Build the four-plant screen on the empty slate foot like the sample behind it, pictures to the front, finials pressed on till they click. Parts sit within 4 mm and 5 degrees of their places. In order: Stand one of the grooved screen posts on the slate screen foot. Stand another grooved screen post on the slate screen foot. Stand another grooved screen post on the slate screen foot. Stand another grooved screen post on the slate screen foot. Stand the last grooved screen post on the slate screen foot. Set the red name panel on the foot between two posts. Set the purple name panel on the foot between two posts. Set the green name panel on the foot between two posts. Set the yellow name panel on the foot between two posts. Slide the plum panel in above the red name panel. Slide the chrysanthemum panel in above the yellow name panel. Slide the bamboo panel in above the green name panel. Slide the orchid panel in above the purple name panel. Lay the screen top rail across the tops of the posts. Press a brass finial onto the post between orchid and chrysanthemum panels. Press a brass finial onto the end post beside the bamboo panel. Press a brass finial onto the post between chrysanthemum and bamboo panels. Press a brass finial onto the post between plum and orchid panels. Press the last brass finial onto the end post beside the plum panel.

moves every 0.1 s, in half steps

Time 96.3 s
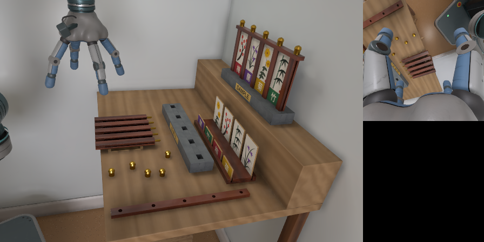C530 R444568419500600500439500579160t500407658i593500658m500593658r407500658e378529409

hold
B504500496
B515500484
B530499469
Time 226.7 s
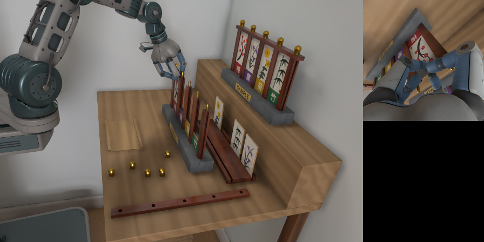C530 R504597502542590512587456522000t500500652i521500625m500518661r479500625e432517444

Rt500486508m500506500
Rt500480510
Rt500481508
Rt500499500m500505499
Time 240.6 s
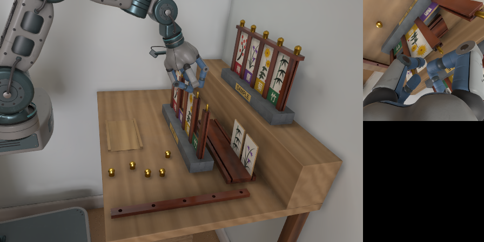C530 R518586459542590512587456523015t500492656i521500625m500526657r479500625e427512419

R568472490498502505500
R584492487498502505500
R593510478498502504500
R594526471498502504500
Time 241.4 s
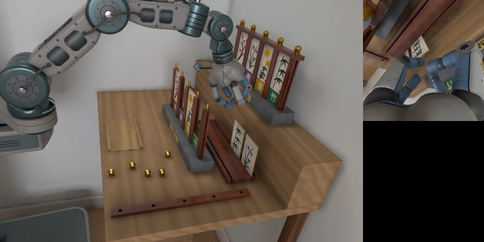C530 R551597448534594509591465522015t500492656i521500625m500526657r479500625e458527425

R545566478e546550500
R529558489500502500500
R513540495
R504524500498500499500
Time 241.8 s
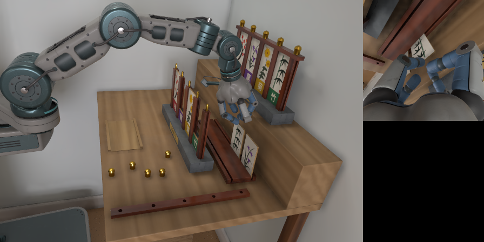C530 R557608446533594508591466521015t500492656i521500625m500526657r479500625e465536425

R500512500
R500504500500500500500
hold
hold
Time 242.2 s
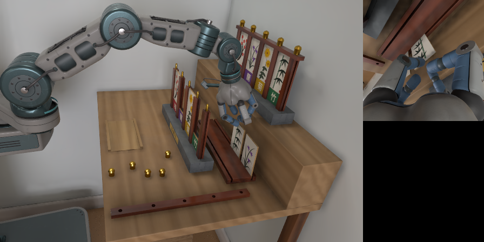C530 R557609445533594508591466522015t500492656i521500625m500526657r479500625e465536426

R498500499
hold
hold
R500508500
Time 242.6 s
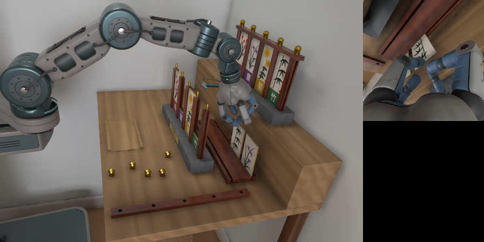C530 R557609445534594508591466522015t500492656i521500625m500526657r479500625e465536425

R500518500
R500530500
R500534500
R500530500
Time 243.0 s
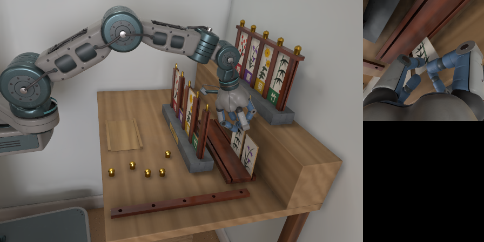C530 R557615445533594508591466521015t500492656i521500625m500526657r479500625e466538425

R500518500
R500508500
hold
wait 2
Rt500508495m500494501
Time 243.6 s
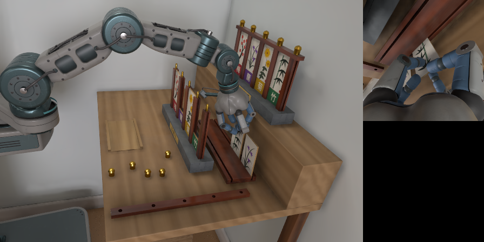C530 R557617445533594508591466521015t500492656i521500625m500526657r479500625e466539425

hold
hold
Rt500502499m500494500
Rm500494500
